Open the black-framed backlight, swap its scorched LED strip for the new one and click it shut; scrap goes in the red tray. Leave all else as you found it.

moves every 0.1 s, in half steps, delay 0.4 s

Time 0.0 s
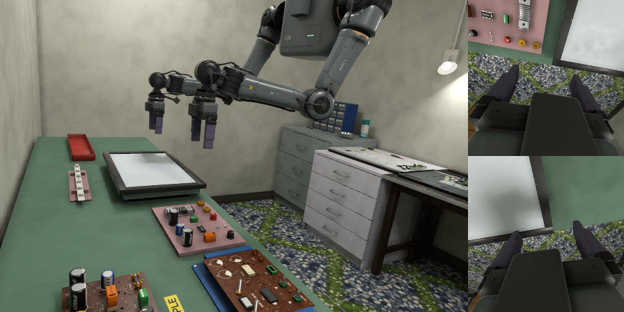C514 R419565587500600500452500588094e506512610 L480552487500600500452500588094e568513502

hold
B502497504
B506489515
B512478529
B518467542
B523458554
B526452562
B529449568
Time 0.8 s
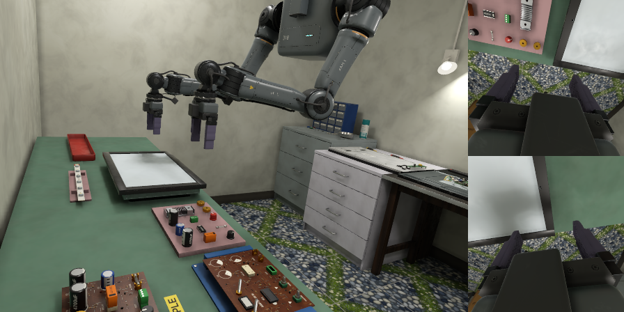C514 R416566584500600500449500586094e504512609 L480552486500600500449500586094e567513503

B531447571
B531447571
B529450566
B526455560
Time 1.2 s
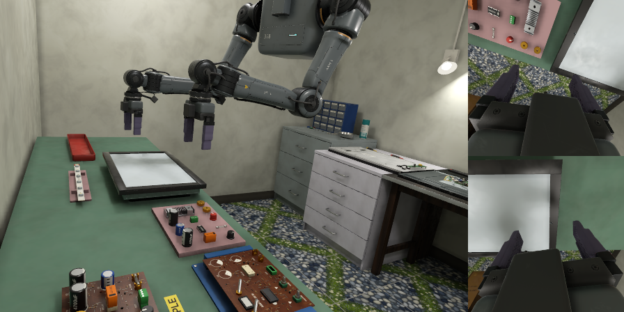C514 R396565567500600500435500576094e481512608 L476552482500600500435500576094e560513513

B522463551
B516471539
B510481525
B505491511
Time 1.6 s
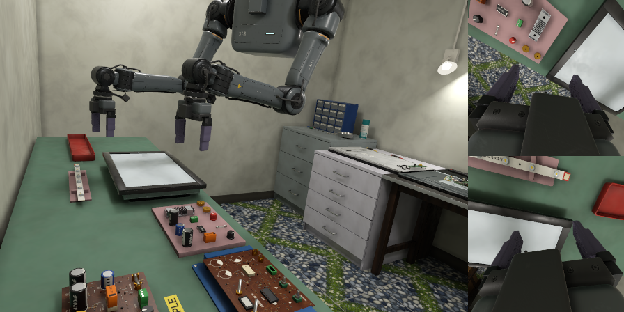C514 R377565542500600500421500561094e451512599 L473552476500600500421500561094e549513524

hold
hold
hold
hold
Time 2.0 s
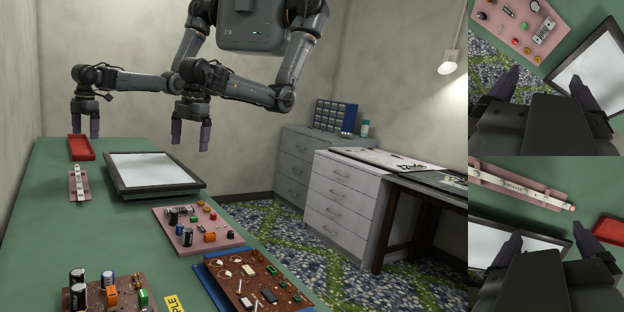C514 R369565528500600500415500552094e435512591 L472552472500600500415500552094e541513529

hold
hold
hold
L498500499
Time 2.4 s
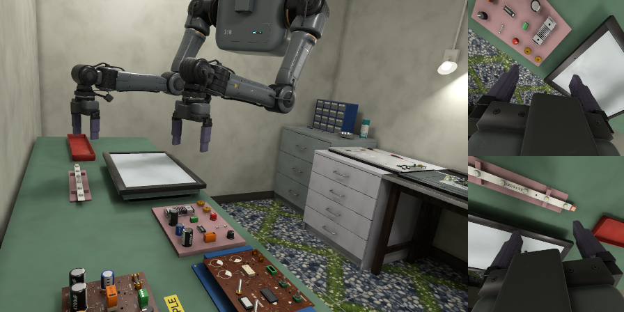C514 R370565528500600500415500552094e435512591 L473552472500600500415500552094e541513529

L494498494494498501500
L489498488491496504500
L481496481487494506500
L473494476481492507500
L464490475478492512500
L455488477478490517500
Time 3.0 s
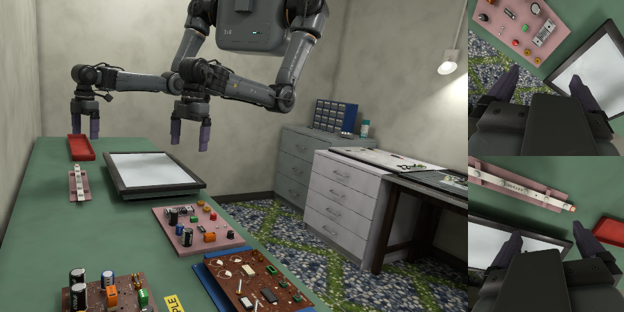C514 R370565528500600500415500552094e434512591 L472552471499600498414501551094e541513529

L448486482477490521500
L441484489479492527500e513498487
L433484501484494533500e516498482
L428484514490494539500e517496477
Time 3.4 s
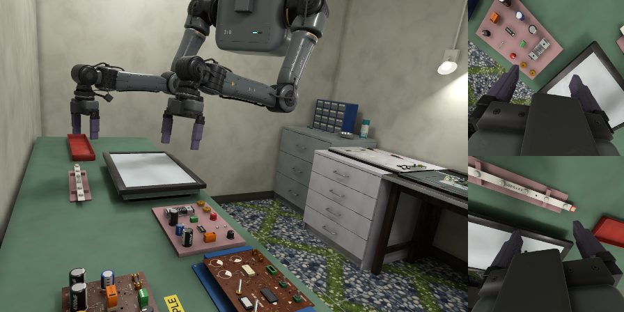C514 R370565528500600500415500552094e434512591 L465550466492598483411501546094e543512526

L433486529497496538500e514496478
L437490541506500536500e515494479
L445494551514502537500e514494478
L455496557522502533500e515494476
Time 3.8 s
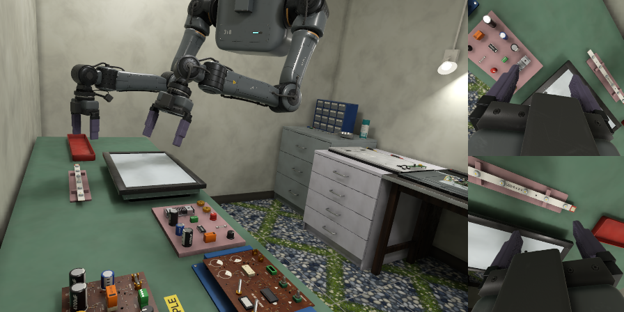C514 R370565528500600500415500552094e434512591 L451547464474591468409488540094e545511522

L466500566528504527500e514492478
L477504571531504522500e514492478
L491508572534504517500e515492479
L503510568536504511500e514492481
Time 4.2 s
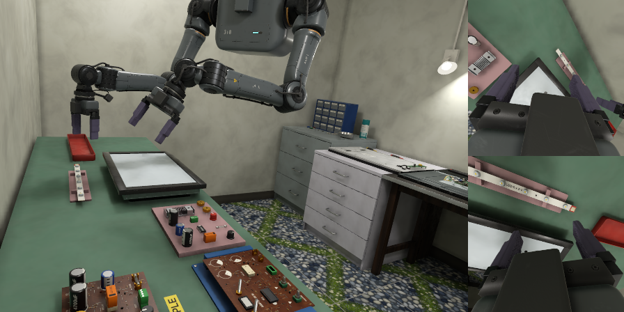C514 R370565528500600500415500552094e434512591 L438545474450582473416461538094e548510517

L507510561532504506500e511492483
L510510551528504501500e508494486
L514508542524504499500e505496489
L513506529517502499500e505496492
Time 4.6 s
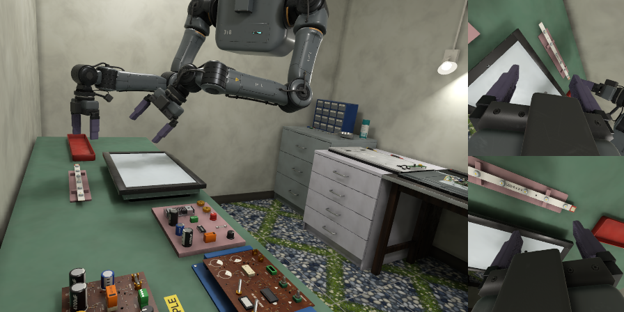C514 R370565528500600500415500552094e434512591 L434546489438578493424441528094e551508512

L508502517510502499500e503496495
L502500508e499498497
hold
hold
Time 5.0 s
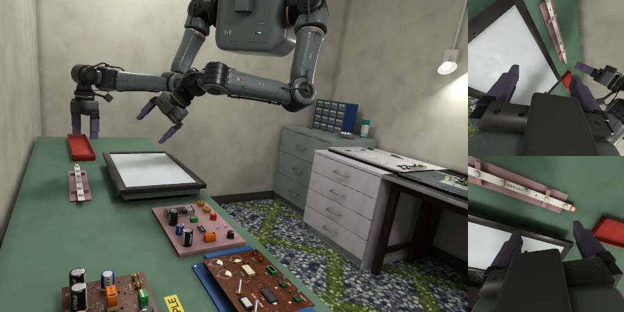C514 R370565528500600500415500552094e434512591 L436548500437577510425436517094e553507509

hold
R506494501500516500460 L499500502500500500460
R514488504498536499460 L496500502500500500460
R525482506497556501460 L494500506500500500460
R532478508497570501500 L493500507
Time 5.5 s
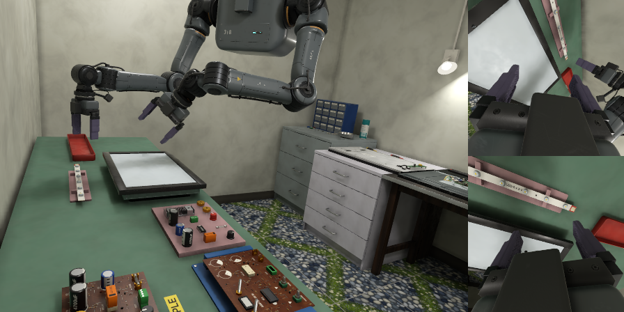C514 R370565528500600500415500552094e434512591 L437548501437577513425436516094e554507508

R532474508497574501460 L493500507
R532474508498576499472 L493500507500498500460
R531474507498578499500 L491500506500498500460
R532474508497578501500 L493502507501500498460
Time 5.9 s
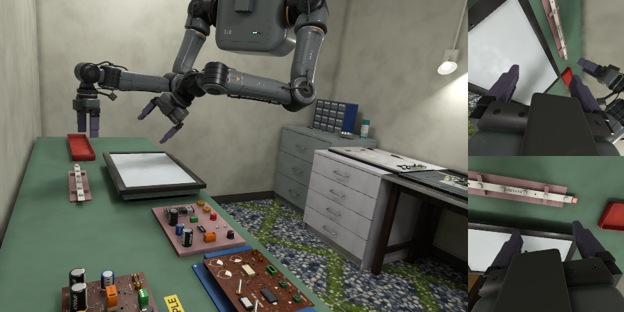C514 R373563529500600499431501573087e437513593 L436548502437577513425436516094e553507508

R531474510497576501500 L491500506500500500461
R531474510496576500500 L491498506
R532474508496576500500 L492500509
R532476508498576499500 L493500507
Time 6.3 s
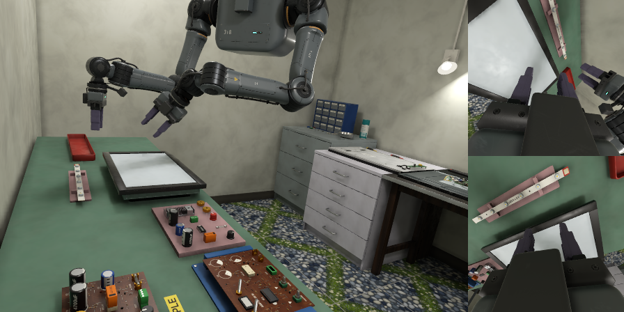C514 R380557530499600497483503599045e440515599 L434548504437577512425436515039e552507509

R530474509498578499500 L491500506
R530476509497576501500 L491500506
R524482508497560501500 L493500507
R517486506498542499500 L497500505
